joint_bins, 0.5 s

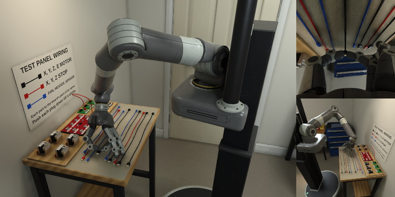R joints -67 68 -52 117 -55 -91 -32, 422 299 34, -21 48 -85, -97 -23 11, 5, tips 0 -16 159, 30 97 175, 0 12 160, -30 96 176. Torso joints 849. Base. Camera -155 898 694, 43 -78 -45, -88 -48 -1

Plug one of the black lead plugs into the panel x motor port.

104 119 131 150 136 138 125 0 128 128 128 128 125 129 128 128 128 128 128 128 128 128 128 128
